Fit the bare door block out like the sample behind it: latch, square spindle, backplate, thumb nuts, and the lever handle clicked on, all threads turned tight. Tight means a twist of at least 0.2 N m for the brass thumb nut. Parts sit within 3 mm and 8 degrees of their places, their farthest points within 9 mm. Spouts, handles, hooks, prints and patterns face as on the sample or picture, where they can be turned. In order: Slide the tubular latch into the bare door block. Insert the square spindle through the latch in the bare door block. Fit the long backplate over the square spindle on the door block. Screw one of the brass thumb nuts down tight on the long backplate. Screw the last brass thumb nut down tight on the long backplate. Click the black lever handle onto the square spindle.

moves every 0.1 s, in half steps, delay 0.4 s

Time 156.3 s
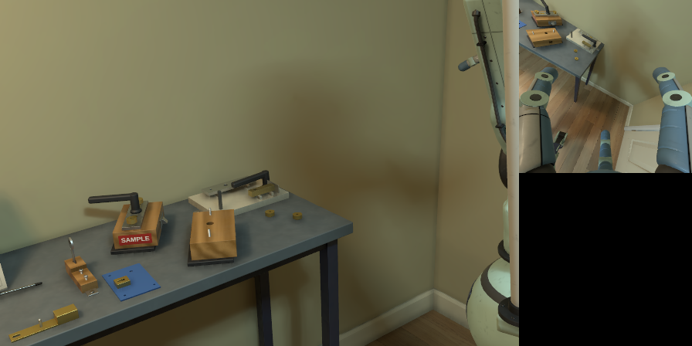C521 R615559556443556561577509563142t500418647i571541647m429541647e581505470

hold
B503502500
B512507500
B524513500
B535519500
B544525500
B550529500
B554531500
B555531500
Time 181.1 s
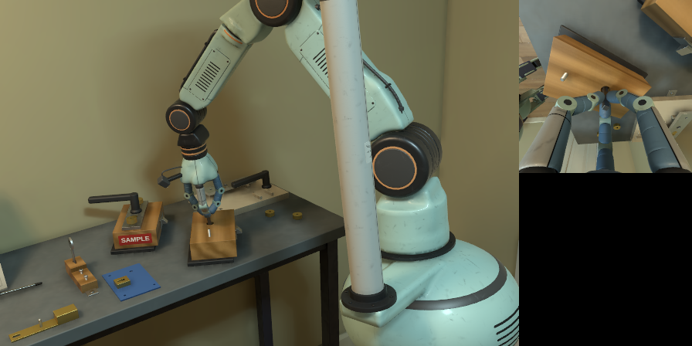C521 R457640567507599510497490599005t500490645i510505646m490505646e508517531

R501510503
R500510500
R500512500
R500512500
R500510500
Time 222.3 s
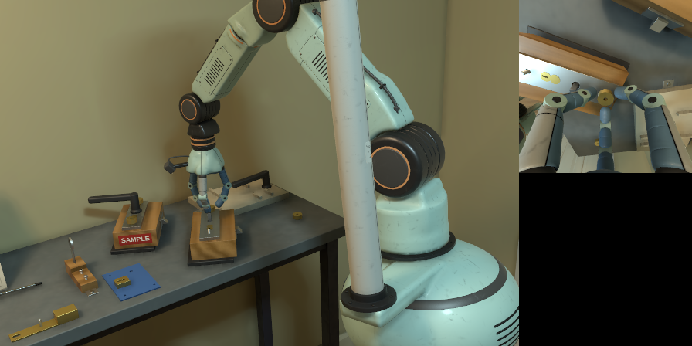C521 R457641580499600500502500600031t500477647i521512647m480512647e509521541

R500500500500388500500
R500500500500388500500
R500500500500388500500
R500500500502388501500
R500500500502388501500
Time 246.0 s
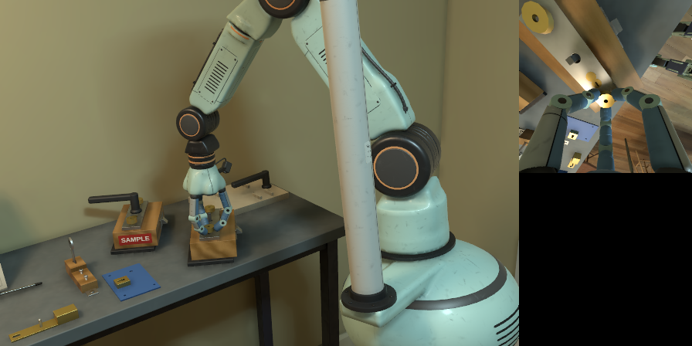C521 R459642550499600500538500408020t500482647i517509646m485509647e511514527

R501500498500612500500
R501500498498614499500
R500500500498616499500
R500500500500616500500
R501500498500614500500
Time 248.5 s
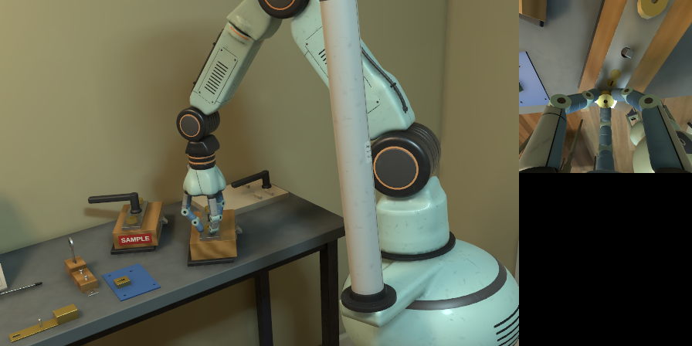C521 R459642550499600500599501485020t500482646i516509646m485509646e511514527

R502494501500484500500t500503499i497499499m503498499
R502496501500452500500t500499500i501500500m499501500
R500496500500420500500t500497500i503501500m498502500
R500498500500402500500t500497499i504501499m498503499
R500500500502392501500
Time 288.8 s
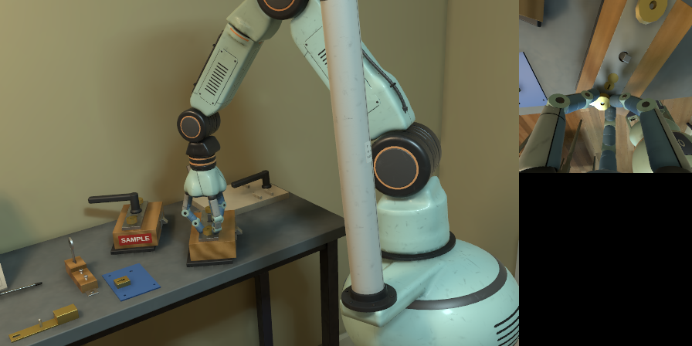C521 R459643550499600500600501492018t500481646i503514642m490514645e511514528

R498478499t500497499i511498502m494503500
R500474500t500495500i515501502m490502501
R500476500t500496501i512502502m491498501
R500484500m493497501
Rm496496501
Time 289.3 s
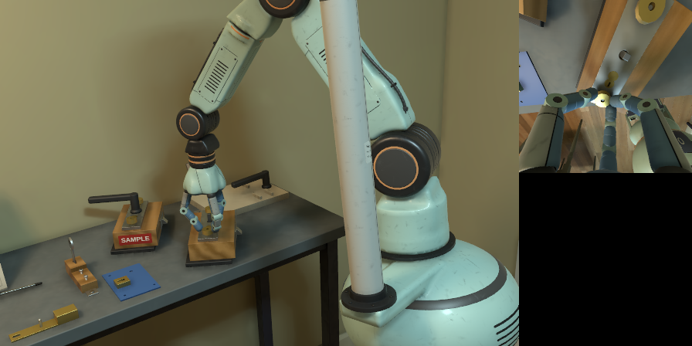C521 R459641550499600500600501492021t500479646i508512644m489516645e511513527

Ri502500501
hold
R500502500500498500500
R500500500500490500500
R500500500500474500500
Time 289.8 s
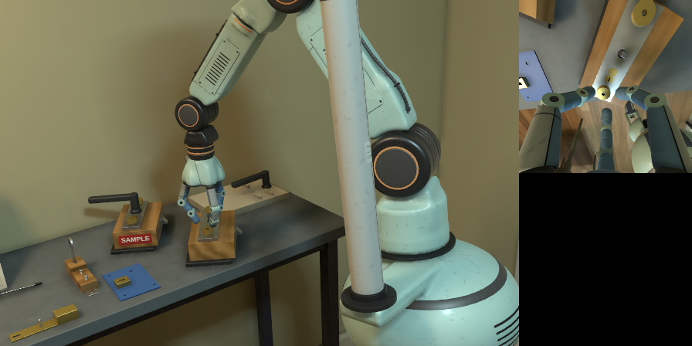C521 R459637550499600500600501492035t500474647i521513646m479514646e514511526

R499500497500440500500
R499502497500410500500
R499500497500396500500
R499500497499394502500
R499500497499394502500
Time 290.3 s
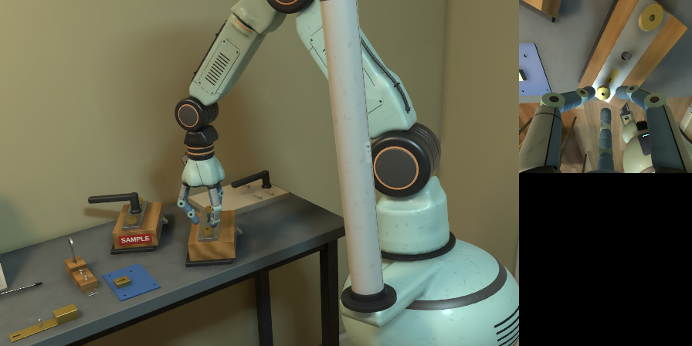C521 R459637550499600499600501507036t500474647i522513647m478513647e514512526

R498500499502400501500
R498500499502436501500
R498500499500478500500
R500500500
hold
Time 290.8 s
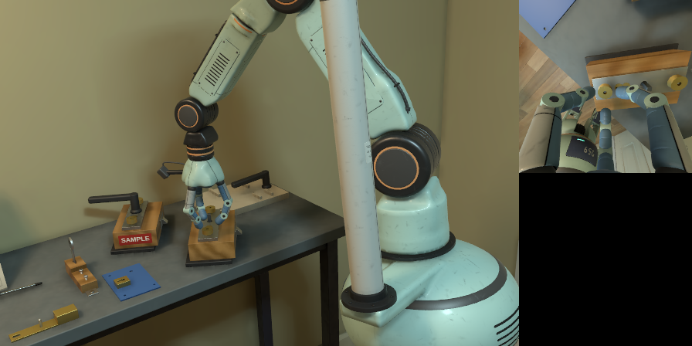C521 R458637549499600499551501586036t500474647i522513647m478513647e514512525

R500502500m501499500
R500512500t500507498i492495497m508495497
R500522500t500502500i498499500m502499500
R500526500t500509497i489494496m511493495
R501526498t500499501i502501501m497501501
R500516500t500498501
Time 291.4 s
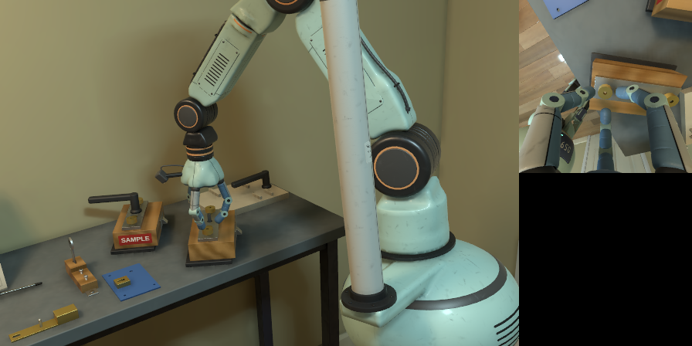C521 R458637549499600499534501594035t500474647i522513647m478513647e514512525

Rm494503503
Ri502501501m497502501
Rm499501500
Rt500505500i497498501m505497500
R500500500500502500500i496498500m504497500
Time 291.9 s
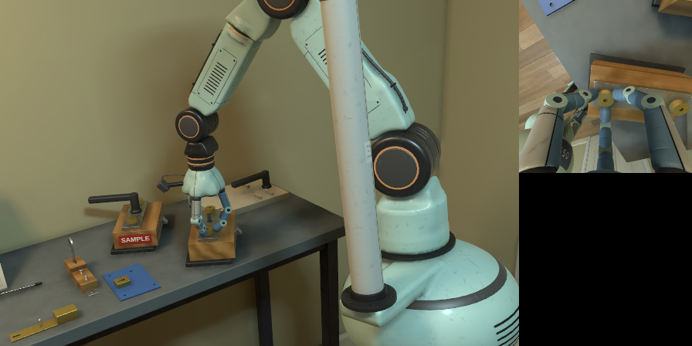C521 R458643549499600499535501594024t500479646i517510645m483510645e510514527

R500500500500506500500t500505500i496498500m504498500
R500500500500512500500t500502499i497498499m503499499
R500500500500520500500t500509496i488493494m512493494
R500500500500534500500t500517491i479488487m521487487
R500500500500548500500t500521488i474486482m525484482
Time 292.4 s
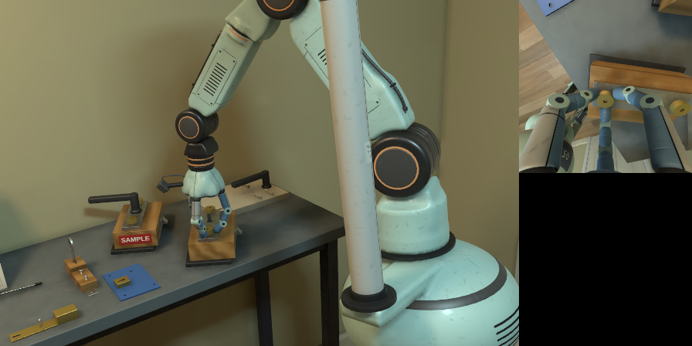C521 R458643549499600499536501593024t500480647i518510647m482510647e510514527

R500500500500552500500t500522488i472487482m524483482
R500498500500554500500t500522488i471488481m524481481
R500498500500552500500t500518490i474492485m519481485
R500498500500554500500
R500498500500554500500t500521488i470493482m520478482
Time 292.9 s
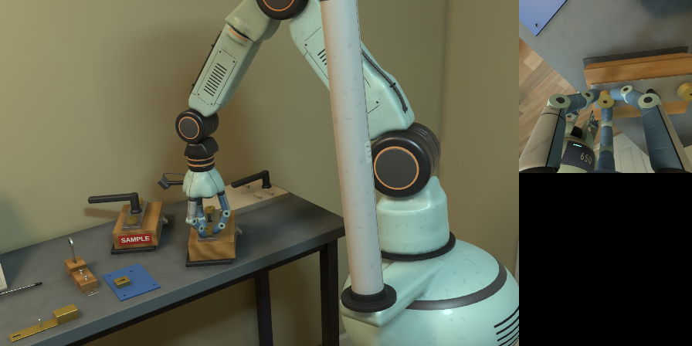C521 R458643549499600500562501578019t500482646i517506645m487512645e510514527

R500498500500554500500i469494481m521476482
R502498501498554499500i469496482m520474481
R501498498498554499500i470498483m519472481
R502498496500554500500i470501484m517470481
R502498496500550500500i470503484m516468480
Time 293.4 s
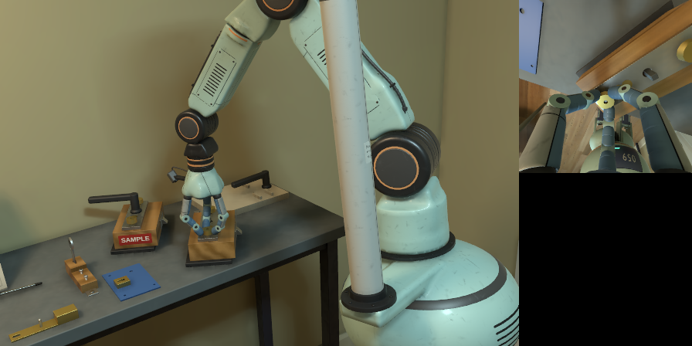C521 R458643549499600500592501540018t500483645i516502645m488514645e510514527

R502498495500532500500i471505485m515465480
Rt501520489i473508487m514463480
Rt501520488i473510487m513462479
hold
Rt501516492i479508491m516472483
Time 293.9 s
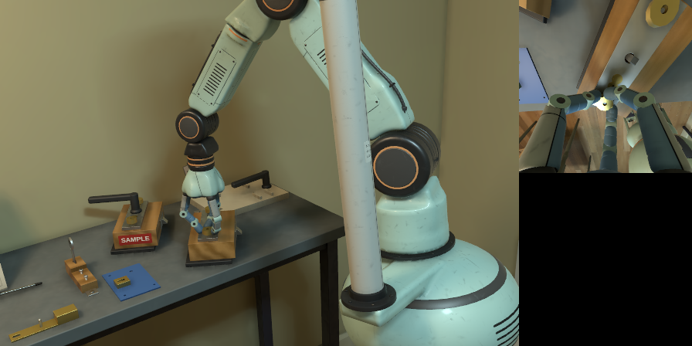C521 R458644550499600499600501494016t500484645i513498643m491518644e510514527

R502494492t500505498i494500498m504489497
R502492492t500499500i501500500m499500500
R502484492t500497500i502502500m497501500
R501476494t500496499i502504499m494502500
R502472496t500493500i507508501m491501501
R500476500t500494501i506513502m490496502
R499484502t500496502i505511503m492495502
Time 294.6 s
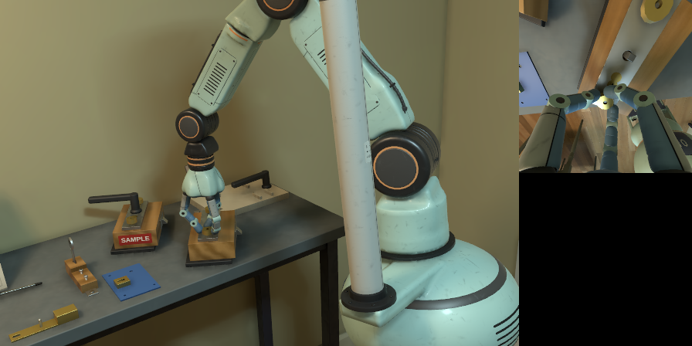C521 R458643549499600499600501491021t500482645i517497644m491519645e510514527

Ri501508502m495495501
hold
hold
R500502500501488498500m499499500
R500502500501472498500t500499500
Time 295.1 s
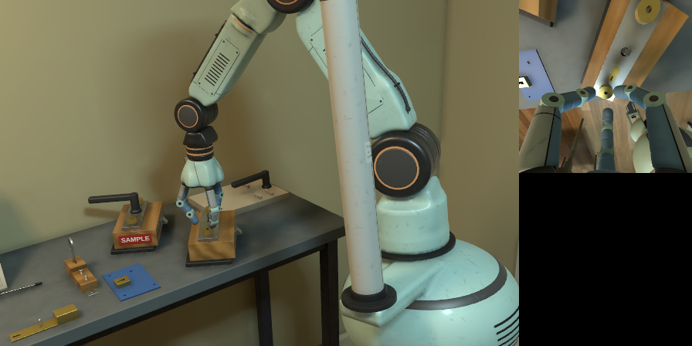C521 R458637549499600499600501491034t500475646i522510646m480515646e514511525

R500500500500440500500
R501500498499410502500
R501500498500396500500
R500500500500394500500
R500500500500394500500
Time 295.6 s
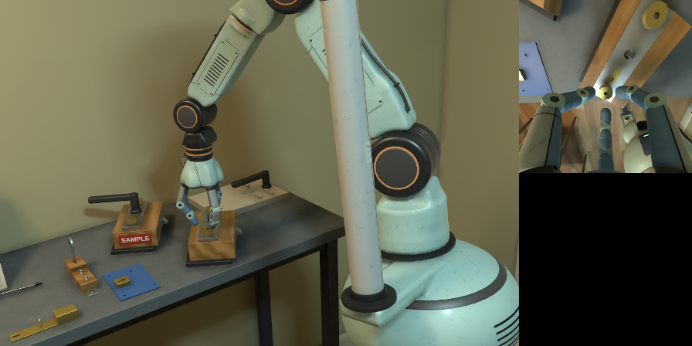C521 R458637549500600500600500507035t500474647i522513646m478513646e513512525

R502500501500400500500
R500500500500436500500
hold
hold
hold
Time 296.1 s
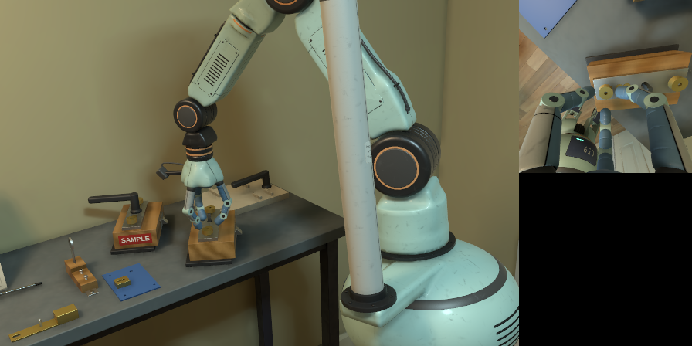C521 R458637549500600499559501581036t500474647i522513646m478513646e514512525

R500512500t500503499i497498499m503498499
R500524500t500511496i487493494m513492494
R499528502t500505498i495497498m505497498
R499524502t500511495i486492493m514492493
R502514501t500495503i506504504m494504504
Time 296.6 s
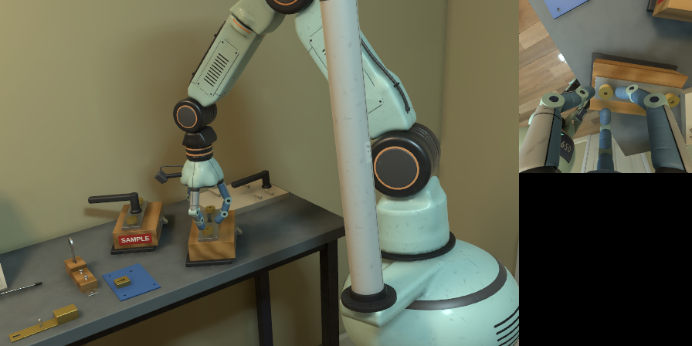C521 R458637549500600499534501594036t500474647i522512646m478513646e513512525

Rt500495502i505504503m494504504
Rt500499501i499501501m499502502
R498508499m501500500
Rt500498501i503502501m497502501
Rm496502502
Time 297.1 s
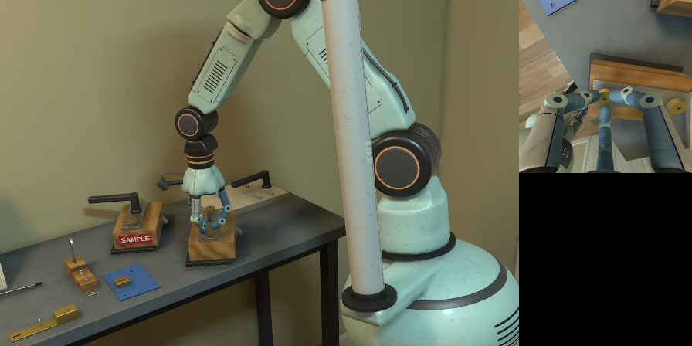C521 R458642549500600499534501594019t500481645i515508644m486507642e511514527

Ri505503502m496502502
Ri502501501m498501501
Rt500497500i503502500m497502500
R500498500t500491500i508504500m492505500
R500496500t500491500
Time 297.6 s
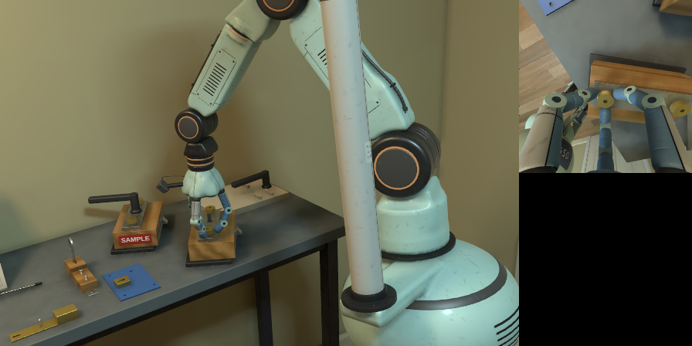C521 R458643549500600499535501594030t500477646i520511646m480511646e510514527

R500488500
R500476500
R500462504500492500500
R504452511500478500500
R511454529500460500500
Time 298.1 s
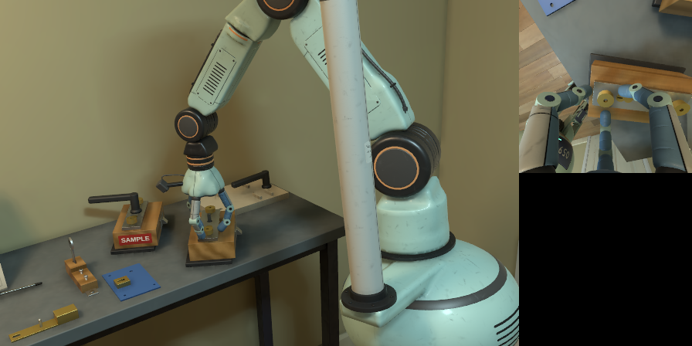C521 R458642549500600499535501594047t500468646i527515647m473516647e510514527

R520464553501446498500
R527476580501434498500
R536488600501428498500
R540496610501424498500
R541500613501424498500
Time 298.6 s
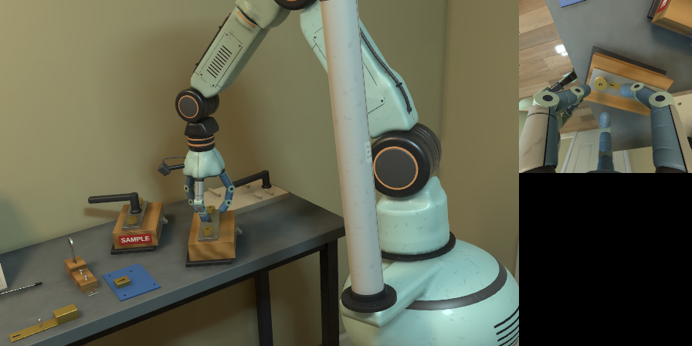C521 R459633552499600499519501598050t500467646i529516647m471517647e516510525

R541500613501424498500
R541500613502426496500
R541500613502426496500
R541502613501424498500
R539502612501424498500
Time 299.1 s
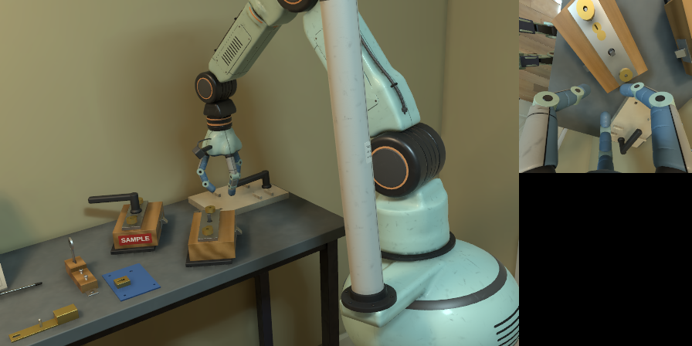C521 R469629581501600500448501586050t500467646i529516647m471517647e520512535

R540500610501426498500
R539500612502426496500
R540502610502426496500
R536504604501428498500
R532508594501432498500
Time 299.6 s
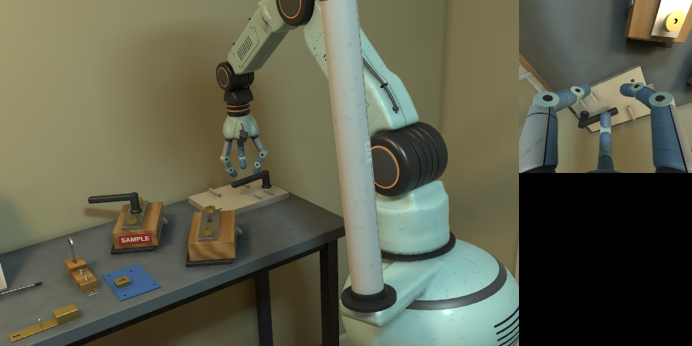C521 R480629612502600501405502532050t500467646i529516647m471517647e521520549

R526516573501440498500
R520524553501450498500
R510524531501466498500
R504522515501478498500
R500514504501488498500
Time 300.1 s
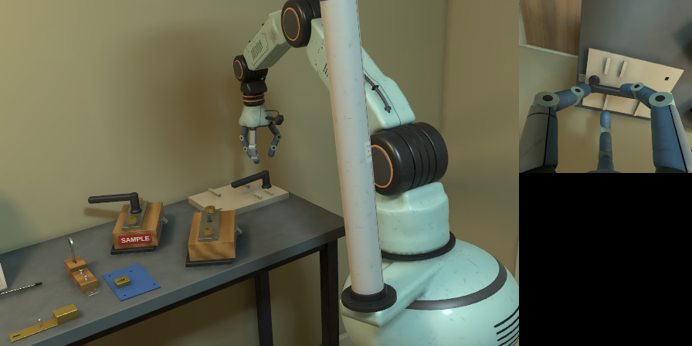C521 R490630640503600502405503467050t500467646i529516647m471517647e523533565

hold
R498500499502498501500
R500500500
R501500498500500500500
R500500500t500502500i498499500m502499500
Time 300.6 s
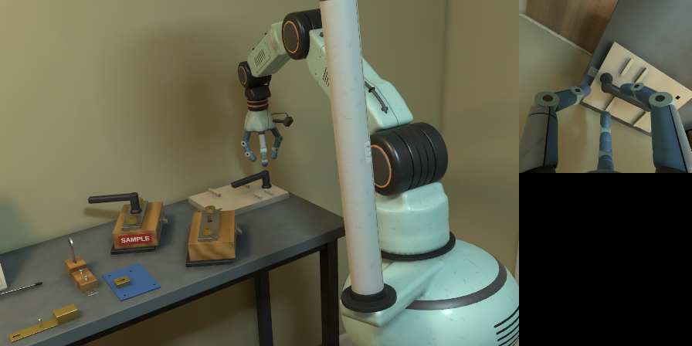C521 R492636646504600503416505446050t500467646i529516647m471517647e523540571

R500508500t500505500i495498500m504497500
R501520498m504497500
R503534499t500505500i495498500m504497500
R503544499t500505500i495497500m505498500
R501542498t500505500m505498500
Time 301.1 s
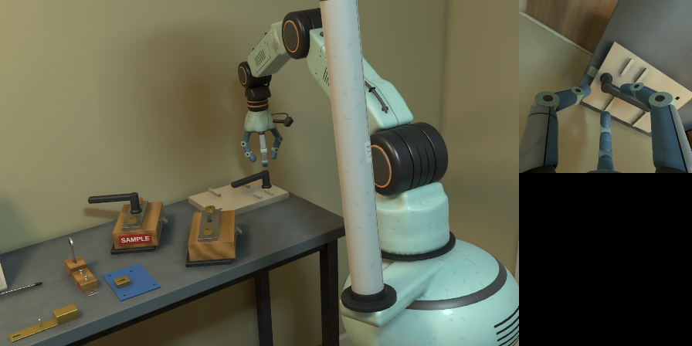C521 R492636646503600503416505445048t500468646i528516647m472516647e523540571

R500532500t500505500i496497500m505498500
R500520500t500505500i495497500m504497500
Rt500504500m504497500
Rt500505500i495497500m504497500
Rt500505500i495497500m505497500
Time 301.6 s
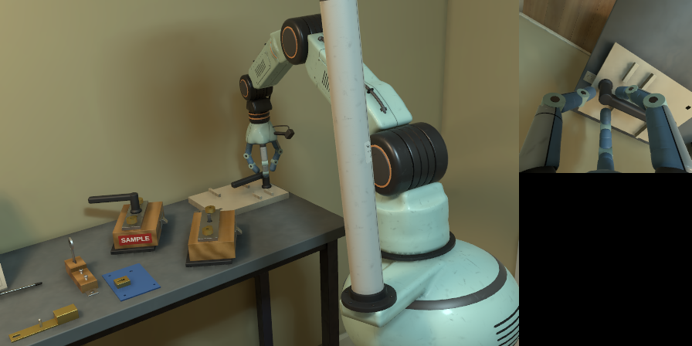C521 R492645646504600503416505445033t500476646i521512647m479513647e522543573

Rt500505500i495497500m505497500
Rt500505500i499500499m501500499
Rt500505497i491495495m509495495
Rt500513493i481489489m518490489
Rt500519488i473484481m527485482
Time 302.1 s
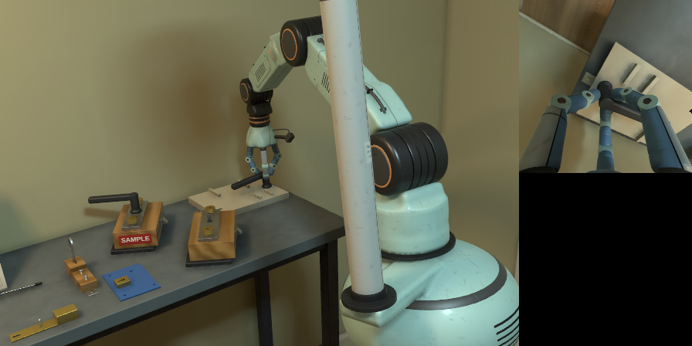C521 R492647646503600503416505445020t500483647i516509647m484509647e522544573

Rt500519489
R500498500i474486482m526486482
R500486500
R500468500500502500500
R497444492500506500500
R493428481500510500500
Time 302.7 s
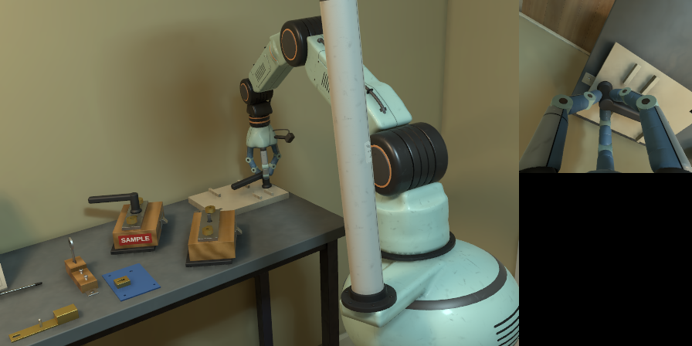C521 R492647646504600503416505445015t500485646i514507646m485508646e522544573

R479430451499516502500
R461448416498522504500
R451470392498524504500
R448486384498522504500
R449496385498522504500
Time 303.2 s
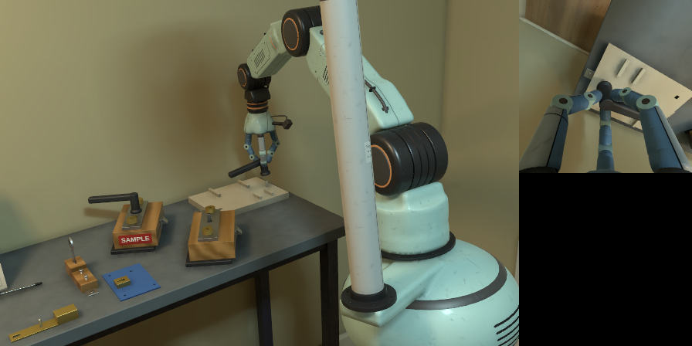C521 R491634643503600503413505450015t500486645i514508646m485508646e523538570

R449500385498522504500
R448500384498520504500
R446498383497520503500
R448498384496520505500
R449498385496520505500
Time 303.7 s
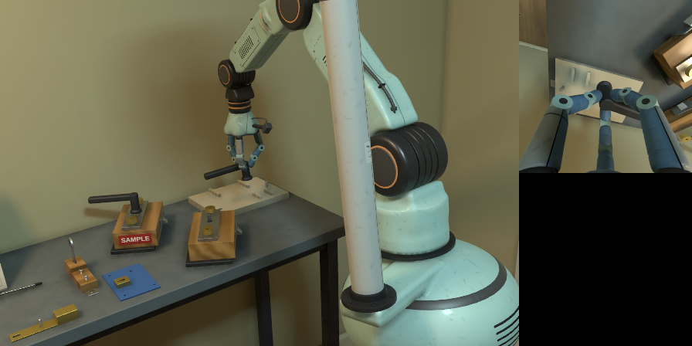C521 R478629613501600502405501470015t500486645i514508646m485508646e521522553

R451498392498520504500
R454498402498518504500
R467500428497512503500i473487482m526486482
R478500452497508501500
R487500474
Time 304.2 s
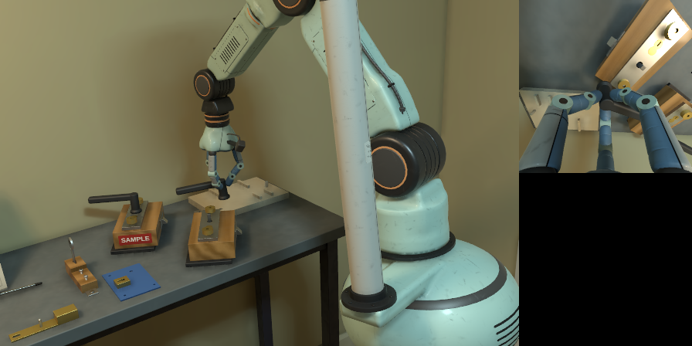C521 R464629582498600501401498488015t500486645i514508646m485508646e518514537

R495498491499502502500
hold
hold
hold
R500504500498500504500
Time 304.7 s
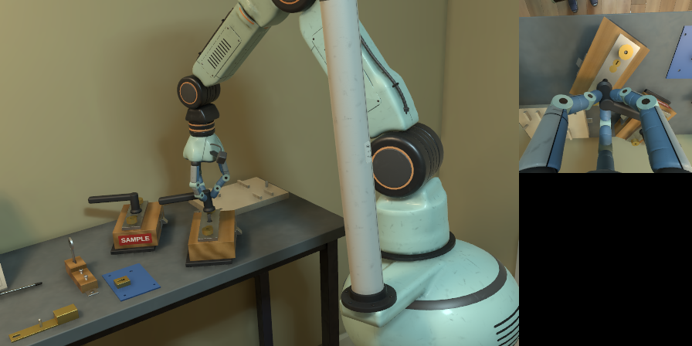C521 R458629567497600501400497497015t500486645i514508646m485508646e517512530

R502508501497500507500
R504510502497500507500
R504510502498500508500
R502510501
R500510500
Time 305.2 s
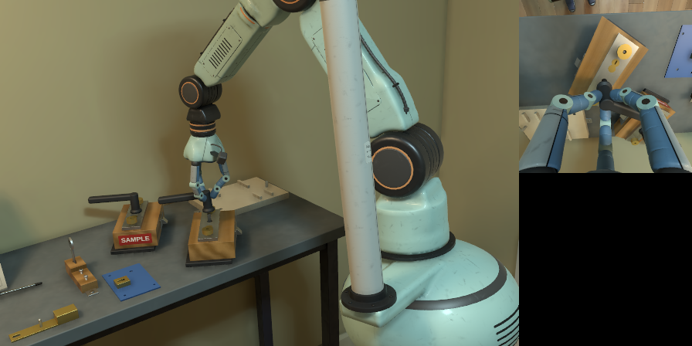C521 R458629567495600500400495498015t500486645i514508646m485508646e517511530

R500512500
R500512500
R500510500
R500510500
R500510500
